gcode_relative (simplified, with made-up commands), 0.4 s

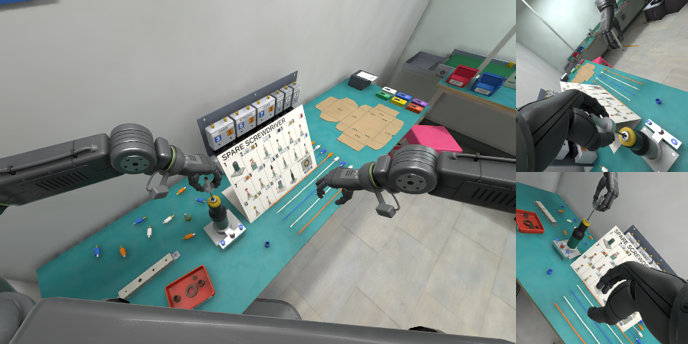R 402 -167 257, 0 0 -100, 50 87 0, 31, tips 13 18 105, 20 61 105, 5 61 105, -8 34 56, -18 33 50. L 397 156 284, 0 -1 -100, -57 82 -1, 21, tips 13 -22 104, 20 -56 105, 5 -55 105, -9 -36 47, -18 -35 43. Base. Head 4 52. Camera 128 6 702, 61 5 -79, 8 -100 0

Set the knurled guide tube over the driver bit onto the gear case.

T1 G91 G1 X0.0 Y0.0 Z0.0 A0.0 B0.0 C0.0 S30.5
T2 G91 G1 X1.2 Y1.3 Z-8.3 A-0.9 B1.4 C13.5 S5.6
